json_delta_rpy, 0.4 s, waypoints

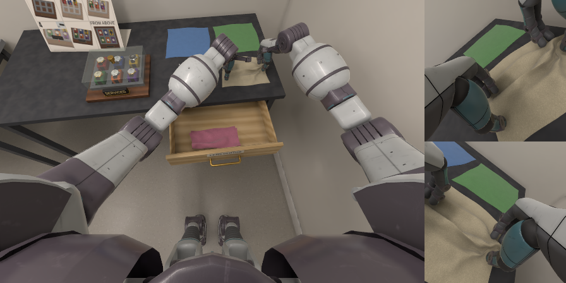R 816 -259 879, 2 0 -100, 99 17 2, 28, tips 21 34 153, 30 82 154, 6 82 154. L 784 -77 862, 3 -1 -100, -100 9 -3, 53, tips 21 -22 153, 30 -94 154, 6 -95 154. Base. Head 0 66. Camera 91 0 1522, 41 0 -91, 0 -100 0

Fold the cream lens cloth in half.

{"right": {"position": {"x": 0.7, "y": -0.4, "z": -13.6}, "grip": 0.51, "thumb": {"thumb_x": 0.0, "thumb_y": -16.9, "thumb_z": 0.0}, "index": {"index_x": 0.0, "index_y": 17.2, "index_z": 0.0}, "middle": {"middle_x": 0.0, "middle_y": 17.1, "middle_z": 0.0}}, "left": {"position": {"x": -0.3, "y": -0.1, "z": -3.1}, "rotation": {"roll": 0.0, "pitch": -0.2, "yaw": 0.1}, "grip": 0.46, "thumb": {"thumb_x": 1.8, "thumb_y": 1.9, "thumb_z": -0.2}, "index": {"index_x": 0.0, "index_y": -0.1, "index_z": 0.0}, "middle": {"middle_x": 0.0, "middle_y": -0.1, "middle_z": 0.0}}, "base": {"forward": -0.1, "left": 0.0, "turn_left": 0.0}, "head": {"pan": -0.2, "tilt": 0.0}}
